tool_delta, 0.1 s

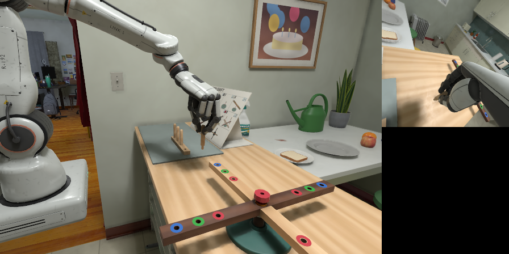R 44 194 658, 0 100 0, 90 0 -43, 3, tips 22 52 176, 34 76 178, 9 77 178, -14 60 80, -31 59 73. Base. Camera 367, 0 28 96, 100 -1 0

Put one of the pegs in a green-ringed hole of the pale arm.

R466539488498499501497t501513496i498493497m500494497r500501500l500501500 B500500500
